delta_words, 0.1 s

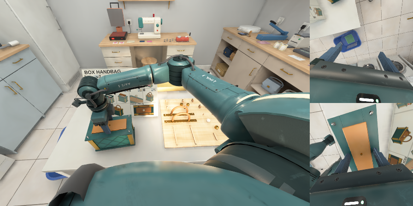R -209 433 285, 0 100 0, -16 0 99, 68. L -547 154 125, 0 100 0, -39 0 -92, 110. Base. Head -29 46. Camera 580, 0 72 70, 100 0 0

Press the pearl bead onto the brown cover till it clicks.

R right 4 up 18 away 2 L right 0 E501500
